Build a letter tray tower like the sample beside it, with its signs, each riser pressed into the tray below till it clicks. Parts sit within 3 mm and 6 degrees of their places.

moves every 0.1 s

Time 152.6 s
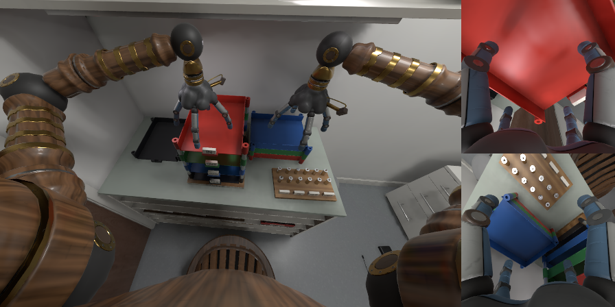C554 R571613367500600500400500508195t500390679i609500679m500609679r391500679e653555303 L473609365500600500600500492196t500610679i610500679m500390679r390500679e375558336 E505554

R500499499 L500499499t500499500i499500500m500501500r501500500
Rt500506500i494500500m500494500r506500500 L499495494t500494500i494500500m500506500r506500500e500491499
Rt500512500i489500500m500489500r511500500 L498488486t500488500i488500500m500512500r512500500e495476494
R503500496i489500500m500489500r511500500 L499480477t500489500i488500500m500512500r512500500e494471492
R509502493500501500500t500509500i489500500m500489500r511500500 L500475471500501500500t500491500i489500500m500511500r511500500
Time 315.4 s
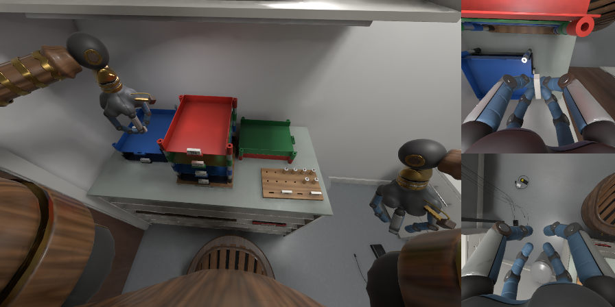C554 R647644280527587458440549563038t500471679i529500679m500529679r471500679e672537226 L406614362497600503567504426012t500515678i516496677m502484678r486503676e338554285 E505554

L467540511500501499500t503487492
L469541510500501499500t503486492
L470542510500500499500t503486492
L470542509t503487492
L471542509500500500500t503487492
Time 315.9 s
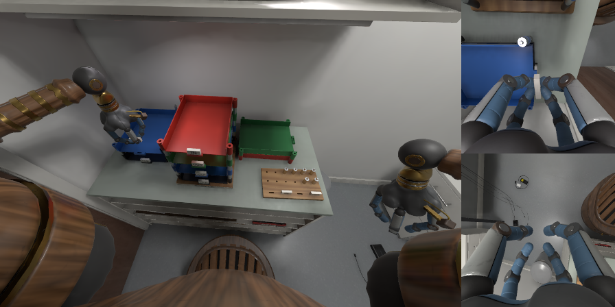C554 R647644280527587458440549563038t500471679i529500679m500529679r471500679e672537226 L388638368500600501567501425012t500515678i516496677m502484678r486503676e335568278 E505554

L472541509499501500500t503486492
L474537509t503486492
L480528508500500500500t503486492e502518501
L487518505t503487492
L495509502t503486492
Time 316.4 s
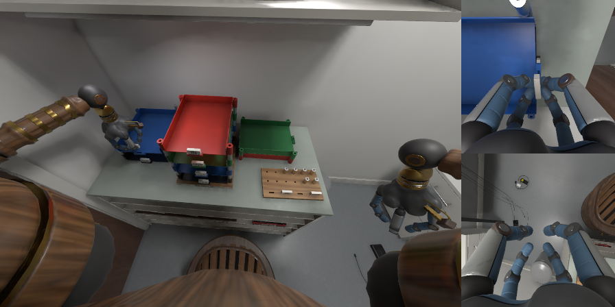C554 R647644280527587458440549563038t500471679i529500679m500529679r471500679e672537226 L377654372501600500566499425012t500515678i516496677m502484678r486503676e336578276 E505554

Lt503486492
L501499499t503486492
Lt503486492
Lt503486492
Lt503486492
L501499500t503486492
Lt503486492
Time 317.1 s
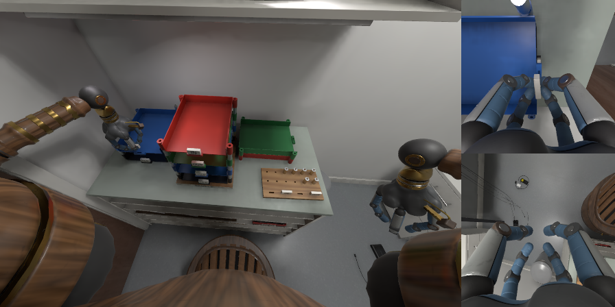C554 R647644280527587458440549563038t500471679i529500679m500529679r471500679e672537226 L377654372500600500566500425012t500515678i516496677m502484678r486503676e336578276 E505554

L501499499t503486492
Lt503486492
Lt503486492
L500499499t503486492
L501501498500502500500t503486492
L502506496500505499500t503486492
L503511496500506499500t503486492
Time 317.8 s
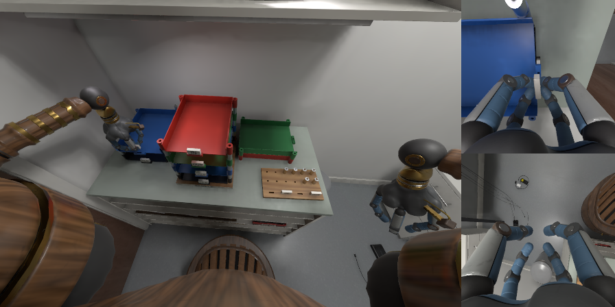C554 R647644280527587458440549563038t500471679i529500679m500529679r471500679e672537226 L378655372501600500563499423012t500515678i516496677m502484678r486503676e336579276 E505554

L501513498t503486492
L500513499t503486492
L500511499t503486492
L501508499t503486492
L500506499t503486492
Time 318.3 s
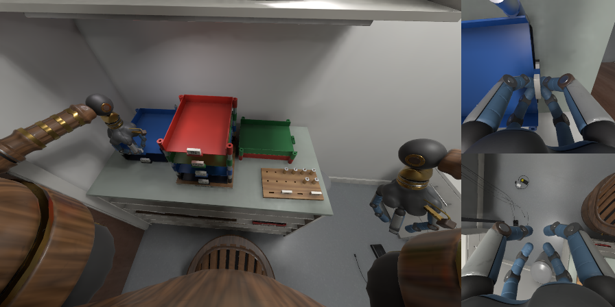C554 R647644280527587458440549563038t500471679i529500679m500529679r471500679e672537226 L378662371501600500561499421012t500515678i516496677m502484678r486503676e336582276 E505554

L500505499t503486492
Lt503486492
Lt503486492
Lt503486492
Lt503486492
Lt501493496i492504496m496509495r506496497
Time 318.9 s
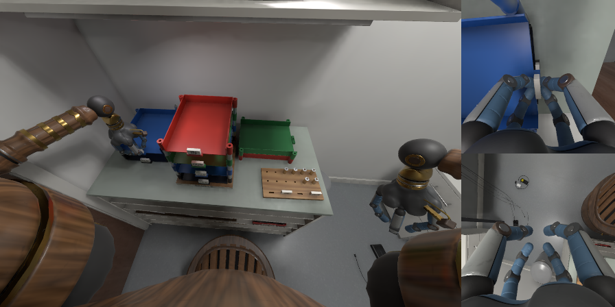C554 R647644280527587458440549563038t500471679i529500679m500529679r471500679e672537227 L378663372501600500561499421012t500515678i516496677m502484677r486503676e336582276 E505554

Lt500499500i499500500m500501500r501500500
Lt500501500i501500500m500499500r499500500
Lt500502500i502501500m499498500r498499500
Lt500502499i502501499m499498499r497499499
Lt500503500i503501500m499497500r497499500
Lt500511499i510503500m498490500r488497501
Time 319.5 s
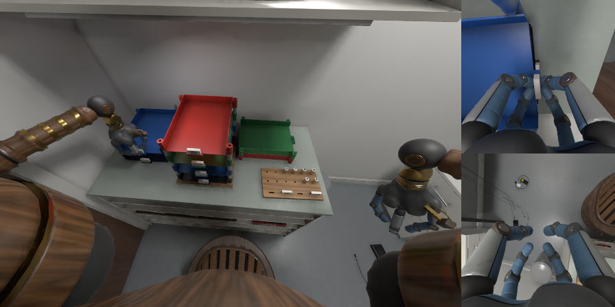C554 R647644280527587458440549563038t500471679i529500679m500529679r471500679e672537226 L378663372501600500561499421018t500518678i519495677m503481677r483504676e336583276 E505554

Lt500514500i513505501m497488501r485496502
Lt500509500i509504501m498491501r489497502
Lt500503501
L500493499
L500482499i500501501r500500501
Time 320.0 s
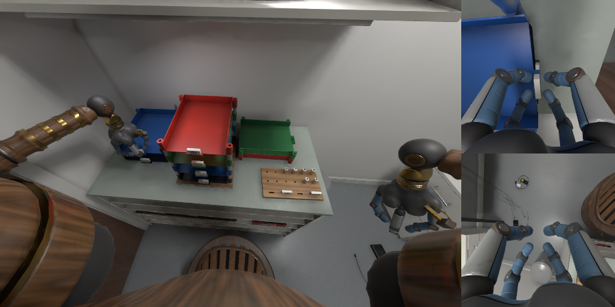C554 R647644280527587458440549563038t500471679i529500679m500529679r471500679e672537226 L378662371501600500561499421040t500530679i530499678m501470678r470500678e336582276 E505554

L502469498e498487500
L506458497e498483501
L512453496
L519452493501500499500
L526453492
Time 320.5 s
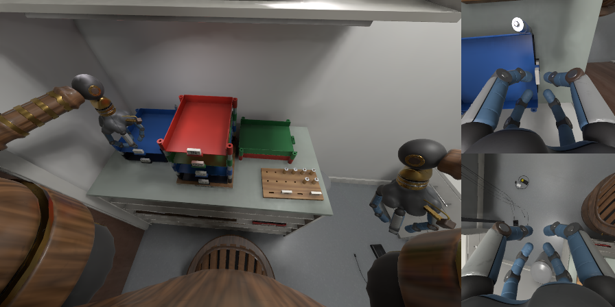C554 R647644280527587458440549563038t500471679i529500679m500529679r471500679e672537226 L383640370501600501561500421040t500530679i530500679m501470678r470500679e335571276 E505554

L530455491501500499500
L533457491501500499500
L535459490501499499500
L537461491
L538463491501500498500
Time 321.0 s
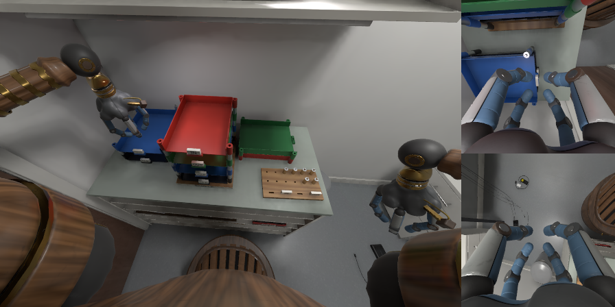C554 R647644280527587458440549563038t500471679i529500679m500529679r471500679e672537227 L402617366502600504562502422040t500530679i530500679m501470678r470500679e337558281 E505554

L540465492
L543467492501500499500
L545470492501500499500
L546473493501500498500
L548477494
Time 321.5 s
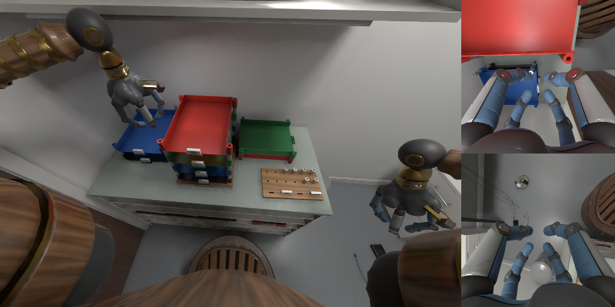C554 R647644280527587458440549563038t500471679i529500679m500529679r471500679e672537227 L426599362503600507562503422040t500530679i530500679m501470678r470500679e343546293 E505554

L550480494501500499500
L551483494501500498500
L551486494
L551489494
L552492495500500498500
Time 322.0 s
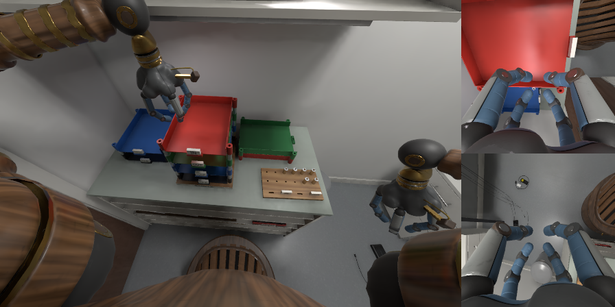C554 R647644280527587458440549563038t500471679i529500679m500529679r471500679e672537226 L454590360504600508562503422040t500530679i530500679m501470678r470500679e357535312 E505554

L553496495
L552499494500500498500
L552502494500500497500
L551505494500500497500
L551508493500499497500
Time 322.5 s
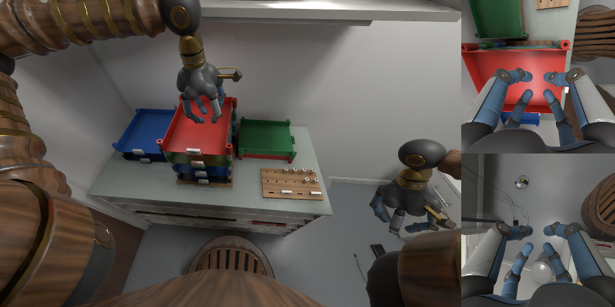C554 R647644280527587458440549563038t500471679i529500679m500529679r471500679e671537226 L484591357507599507563501422040t500530679i530500679m501470678r470500679e377529331 E505554

L550512493500500497500
L549514493500500497500
L548517493499500497500
L548520493499500497500
L546522493499499497500
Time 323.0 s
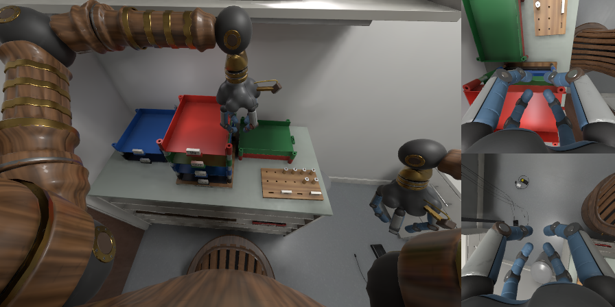C554 R647644280527587458440549563038t500471679i529500679m500529679r471500679e671537226 L513599354511599506563498423040t500530679i530500679m501470678r470500679e401531346 E505554

L545524492
L544526492499500498500
L543529492
L542531493500499499500
L541532493499499500500
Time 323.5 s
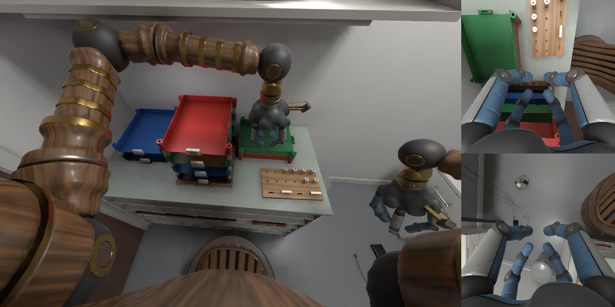C554 R646644280527587458440549563038t500471679i529500679m500529679r471500679e671537226 L539615350512599504564495424040t500530679i530500679m501470678r470500679e426538355 E505554

L540534493
L539535493499499500500
L537536492499499501500
L536537493500499502500
L537537493500499502500
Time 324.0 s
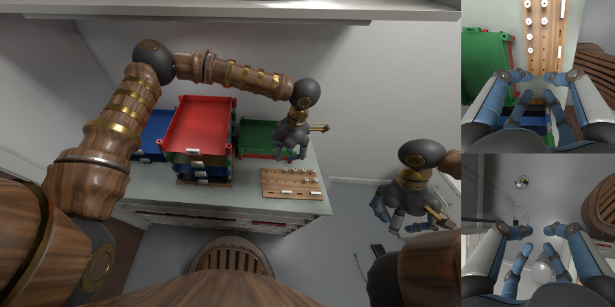C554 R646644280527587458440549563038t500471679i529500679m500529679r471500679e671537226 L561634346508600501566495425040t500530679i530500679m501470678r470500679e452549358 E505554

L537537493500499502500
L537537493500499502500
L537537493500500502500
L537537493500500502500
L537535493500499502500
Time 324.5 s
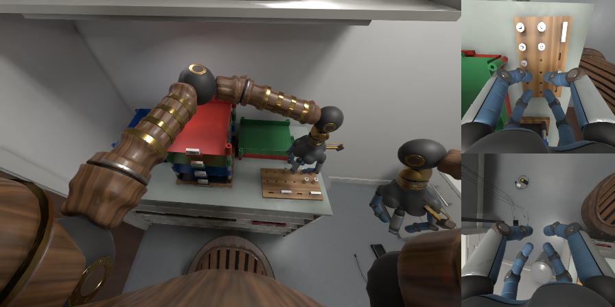C554 R646644280527587458440549563038t500471679i529500679m500529679r471500679e670537226 L582655342503600499567498426040t500530679i530500679m501470678r470500679e479562353 E505554

L537532493501499501500
L531527494501499501500
L522520496
L512511498501500500500
hold
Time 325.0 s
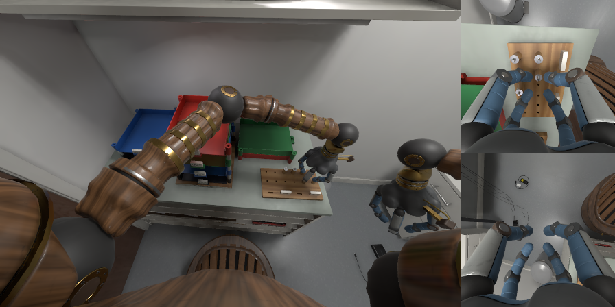C554 R646644280527587458440549563038t500471679i529500679m500529679r471500679e670537227 L597668339499600500568500427040t500530679i530500679m501470678r470500679e496571345 E505554

L499500500
hold
hold
hold
hold
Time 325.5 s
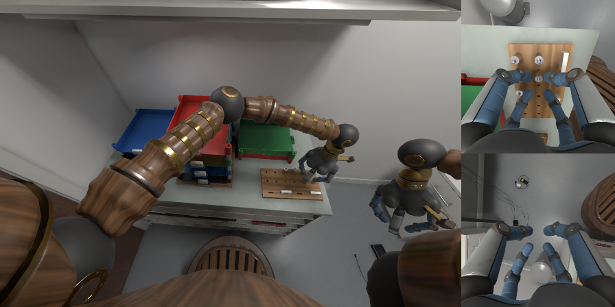C554 R646644280527587458440549563038t500471679i529500679m500529679r471500679e670537226 L598668339500600500568500427040t500530679i530500679m501470678r470500679e497571345 E505554

L498499500
hold
L498499499
hold
hold
L498504498
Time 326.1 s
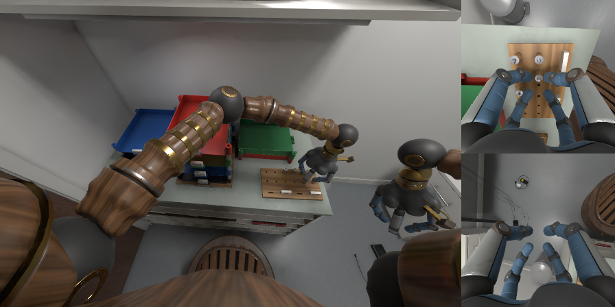C554 R646644280527587458440549563038t500471679i529500679m500529679r471500679e670537226 L598668339500600500568500427040t500530679i530500679m501470678r470500679e496571345 E505554

L498510498
L498517498
L499521499
L499521498
L499516498
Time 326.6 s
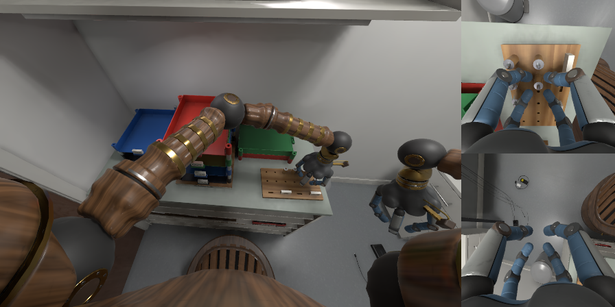C554 R646644280527587458440549563038t500471679i529500679m500529679r471500679e670537226 L597678339499600500568500427040t500530679i530500679m501470678r470500679e497577344 E505554

L499508499
L499502500
hold
hold
Lt500497500i497500500m499502500r503500500
Lt500492500i491500500m499508500r509500500
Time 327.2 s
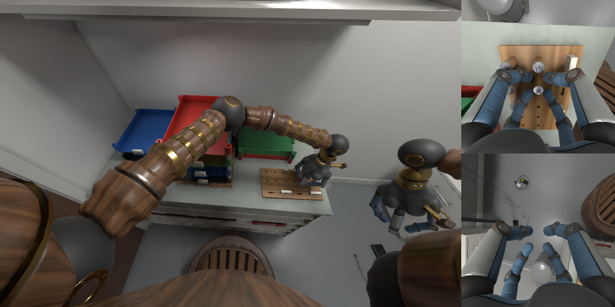C554 R646644280527587458440549563038t500471679i529500679m500529679r471500679e670537226 L597680339500600500568500427038t500528679i529500679m500471679r471500679e498578343 E505554

Lt500488500i487500500m500511500r512500500
Lt500488500i487500500m500512500r513500500
Lt500497499i495500498m500504499r505500498
Lt500490494i484500491m500515492r516500491
Lt500483489i474500483m500525484r526500483
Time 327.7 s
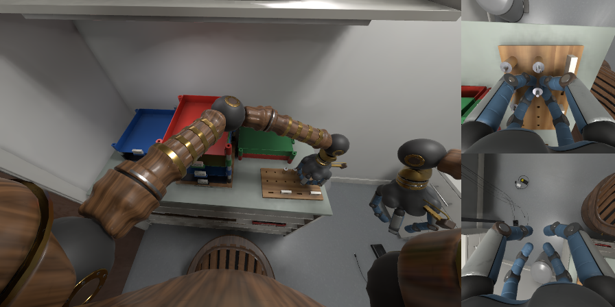C554 R646644280527587458440549563038t500471679i529500679m500529679r471500679e670537226 L597680339500600500568500427015t500517677i517500678m500482677r483501678e498578343 E505554

Lt500477486i467500477m500532479r533500478
L499497499t500479487i468500478m500530480
L498488499
L498476499
L499467499
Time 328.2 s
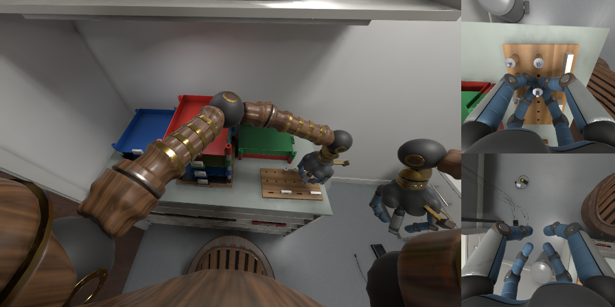C554 R646644280527587458440549563038t500471679i529500679m500529679r471500679e670537226 L597674339500600500568500427013t500516677i516500678m500483677r484500678e497575344 E505554

L498461498
L490458497499500499500
L479457496498501498500
L468459495497501498500
L461462493496500498500
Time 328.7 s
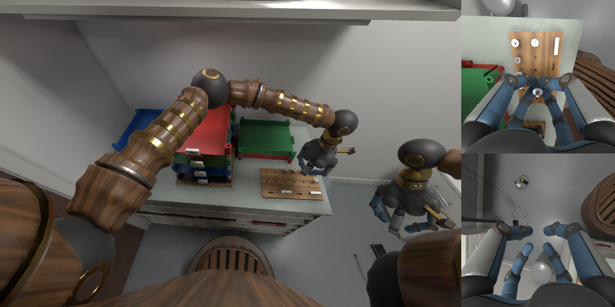C554 R646644280527587458440549563038t500471679i529500679m500529679r471500679e670537226 L587651337503600498567496426013t500516677i516500678m500483677r484500678e485562350 E505554

L457465492495500497500
L456467492495500497500e453491514
L455468493495501498500
L454469493495501498500
L454470493496500499500
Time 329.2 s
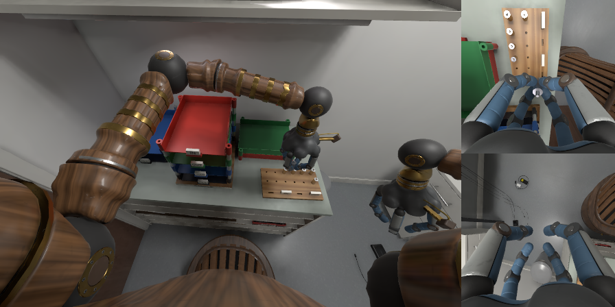C554 R646644280527587458440549563038t500471679i529500679m500529679r471500679e671537226 L563633333509599490566486426013t500516677i516500678m500483677r484500678e457554358 E505554

L454470493496500499500
L454470494496501499500
L453470494497501499500
L453469495497500499500
L454469496
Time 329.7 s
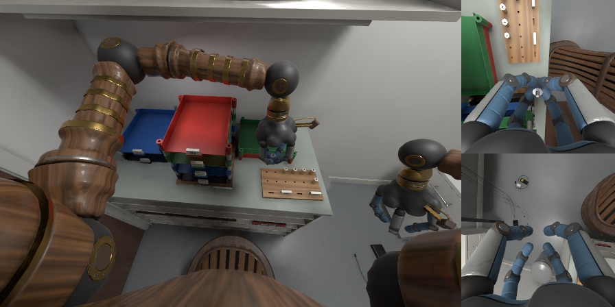C554 R646644280527587458440549563038t500471679i529500679m500529679r471500679e671537226 L538617330513598486565481427013t500516677i516500678m500483677r484500678e429547357 E505554

L454469496
L454469497
L454469499
L453470500500501501500
L453472502501501501500
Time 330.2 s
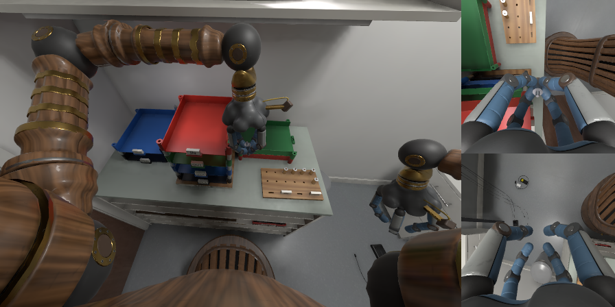C554 R646644280527587458440549563038t500471679i529500679m500529679r471500679e671537226 L513600329513598487565482426013t500516677i516500678m500483677r484500678e403539349 E505554

L452473504501500502500
L451474505501500502500
L450477507502500502500
L449481509503500502500
L449484511503500502500i469501479
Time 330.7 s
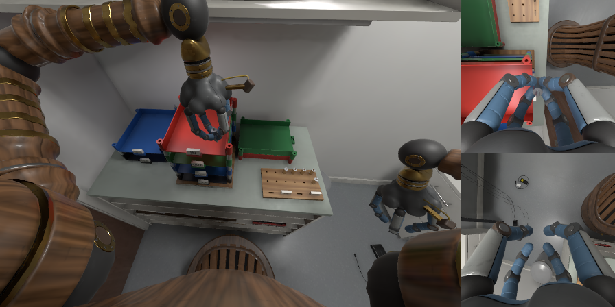C554 R647644280527587458440549563038t500471679i529500679m500529679r471500679e671537226 L486588334510599492565487425013t500516677i516500678m500483677r484500678e379536335 E505554

L448489513503500503500
L447493515503500503500
L448497517503500502500
L448501518503500502500e466501463
L448505519503500502500e467494458
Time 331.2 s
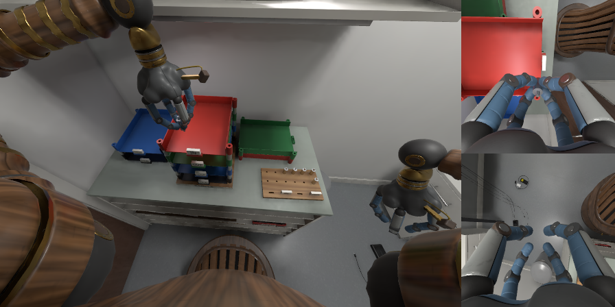C554 R647644280527587458440549563038t500471679i529500679m500529679r471500679e671537226 L458586343507600497565493425013t500516677i516500678m500483677r484500678e358539316 E505554

L448507519503500502500e471504463
L449510519503500501500e476516469
L450513519503499501500e478508466
L451515519e481500465
L452516518502500502500e483506470
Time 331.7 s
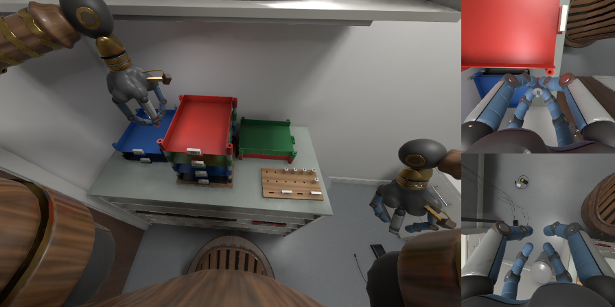C554 R647644280527587458440549563038t500471679i529500679m500529679r471500679e672537226 L431593354506600501566497425013t500516677i516500678m500483677r484500678e344542295 E505554

L452518517503500502500e486517476
L453520517e487520478
L453522517502500501500e490519481
L454524516e490520481
L455526514
